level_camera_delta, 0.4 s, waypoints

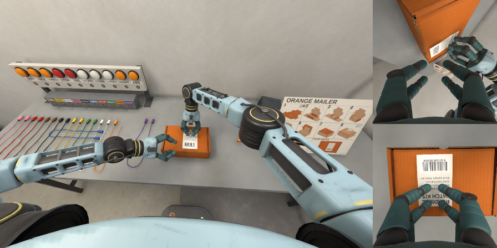R 23 555 369, -1 95 -32, -100 0 6, 12, tips 19 -14 131, 19 14 131, -19 14 131, -19 -15 131. L -64 504 255, 78 53 31, 5 -57 82, 29, tips 19 23 131, 19 -23 131, -19 -22 131, -19 22 131. Base. Head 4 53. Camera 654, 0 80 60, 100 0 0

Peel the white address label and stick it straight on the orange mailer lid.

R500506499499500501501t500500500i500500500m500500500r500502500 L395485509493499500499i500500500m500500500r500500500 B500500500 E500500
